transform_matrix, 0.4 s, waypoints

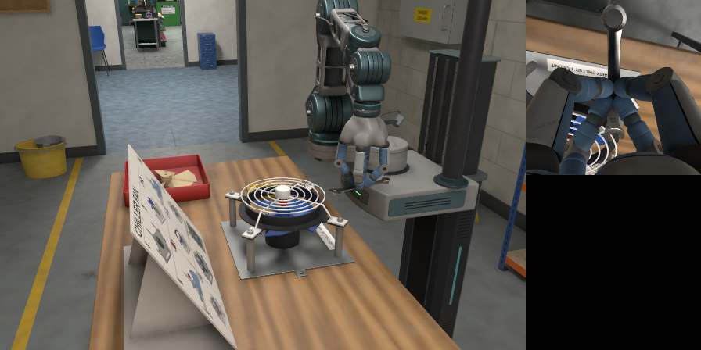R 259 257 171, 1 1 -100, 55 84 1, 7, tips 0 -13 155, 14 0 155, 0 13 156, -14 0 156. Base. Camera 723 1159 597, -23 -90 -38, -97 25 -1
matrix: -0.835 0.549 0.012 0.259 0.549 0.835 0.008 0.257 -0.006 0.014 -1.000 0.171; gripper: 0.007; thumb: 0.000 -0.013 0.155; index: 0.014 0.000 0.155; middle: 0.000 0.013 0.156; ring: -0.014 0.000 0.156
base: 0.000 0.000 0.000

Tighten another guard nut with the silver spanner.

matrix: -0.959 0.283 0.001 0.239 0.283 0.959 0.001 0.246 -0.001 0.001 -1.000 0.119; gripper: 0.000; thumb: 0.000 -0.001 0.149; index: -0.007 0.000 0.143; middle: 0.000 -0.008 0.142; ring: 0.008 0.000 0.142
